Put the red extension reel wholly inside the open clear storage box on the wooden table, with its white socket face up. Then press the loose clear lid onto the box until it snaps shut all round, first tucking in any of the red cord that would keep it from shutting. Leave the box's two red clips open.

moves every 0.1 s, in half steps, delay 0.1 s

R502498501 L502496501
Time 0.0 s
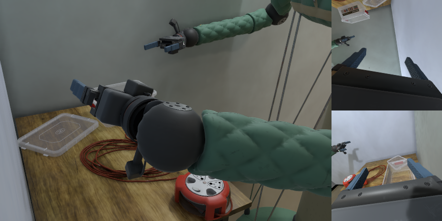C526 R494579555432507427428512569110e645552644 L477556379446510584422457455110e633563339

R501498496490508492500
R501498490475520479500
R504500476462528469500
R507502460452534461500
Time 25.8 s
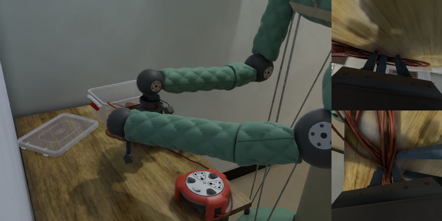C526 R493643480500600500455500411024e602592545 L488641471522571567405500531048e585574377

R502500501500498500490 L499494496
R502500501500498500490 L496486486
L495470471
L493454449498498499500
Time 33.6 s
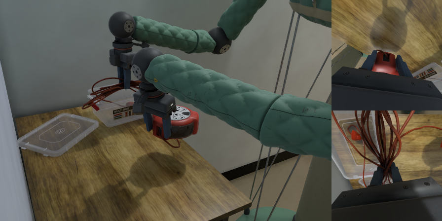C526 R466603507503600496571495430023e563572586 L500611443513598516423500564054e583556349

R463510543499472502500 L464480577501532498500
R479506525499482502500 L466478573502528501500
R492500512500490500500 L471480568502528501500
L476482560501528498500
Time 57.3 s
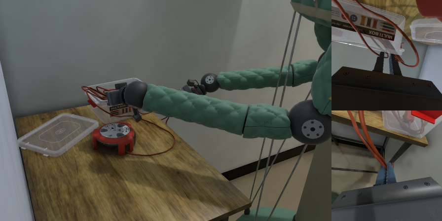C526 R515645554423561480443450566004e679584546 L456614510448537577417500444016e602590423

R502398507529482488500e496502520
R494396504529480488500
R487394500530478487500
R486392498530476487500
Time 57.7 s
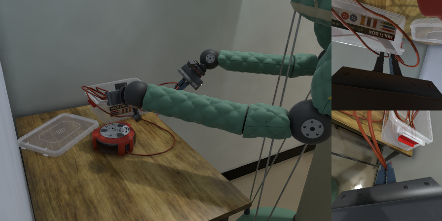C526 R514623556432572484430444545004e677585551 L456614510448537577417500444016e602590423

R484392497528476486500e445516560
R485394499525476487500
R484392499523474487500
R484394499523476487500
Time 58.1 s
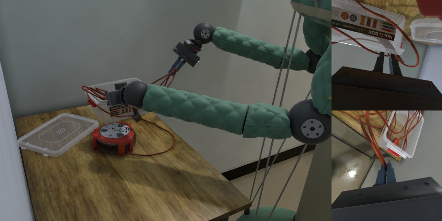C526 R511601556442581488419445520004e664588564 L456614511448537577417500444016e602590423

R486400498521476488500e405512572
R489412496518478489500e407506571
R492432498516480490500
R496456499511484491500
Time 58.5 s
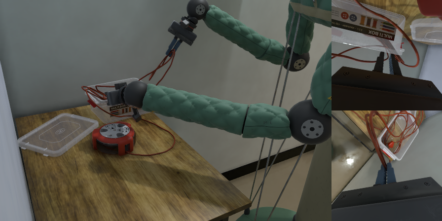C526 R508583556451587491413451499004e647590577 L455614511448537577417500444016e602590423

R501478498506490494500
hold
hold
hold
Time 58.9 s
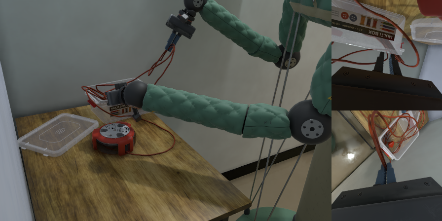C526 R507581556454588492412453494004e643590580 L456614510448537577417500444016e602590423

hold
hold
R501498496
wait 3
R501496498500498500500
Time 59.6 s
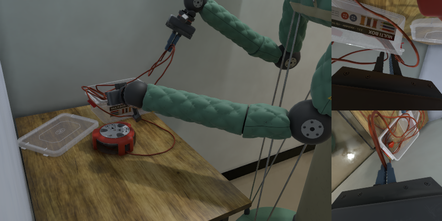C526 R507581555454588492412453494004e643590580 L456614511448537577417500444016e602590423

R499496496501496498500
R494496492503490499500
R490496486503482497500e468500508
R483496482504474495500e457502509
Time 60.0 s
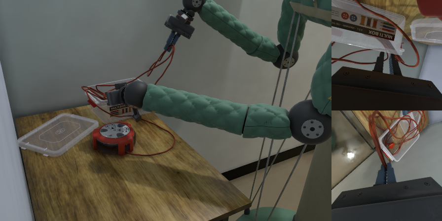C526 R506581554456589490412455487004e640589582 L456614511448537577417500444016e602590423

R478496478506468494500e445500514
R474496477508462494500e437498519
R472496476511454493500e429496525
R469496473513448494500e419492528
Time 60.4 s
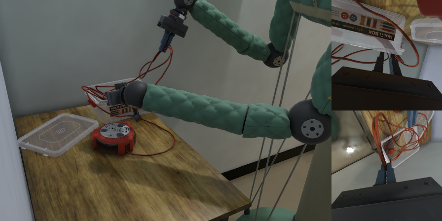C526 R500581550464592484417461460004e628589586 L456614511448537577417500444016e602590423

R463494471515440494500e412486532
R462494475516436495500e408482535
R461494477518432497500e408476537
R461492479519430500500e409472540
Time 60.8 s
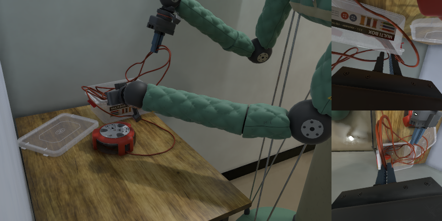C526 R491580544475595482444471423004e610585594 L455614511448537577417500444016e602590423

R461492483518430502500e413468541
R462492488518432504500e424466538
R463492492519432506500e431464538
R465492497516436509500e441466538
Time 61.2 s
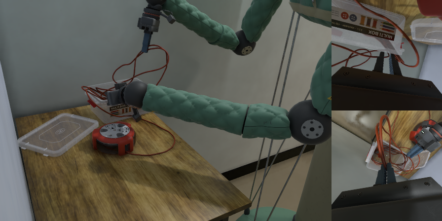C526 R483579542482597485490483402004e595578603 L455614511448537577417500444016e602590423

R466492500513440511500e450468538
R468492502511444510500e457468536
R473492506511450510500e464468532
R475490506509454511500e472472529
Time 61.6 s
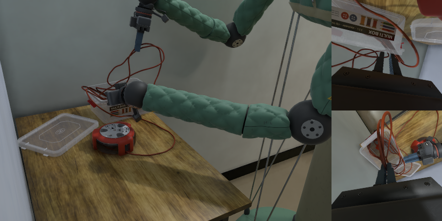C526 R475579543481597486532493405004e586571611 L456614511448537577417500444016e602590423

R479492506507460511500e477478524
R481492506505466510500e480480521
R485494506504474508500
R488494504502480507500
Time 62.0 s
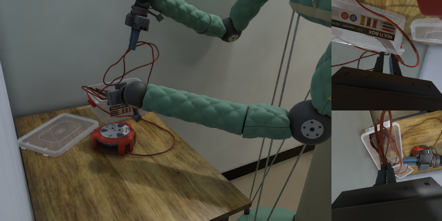C526 R471578545478596485555500417004e583567616 L456614511448537577417500444016e602590423

R493494502501486504500
hold
R499492504502498501500
hold
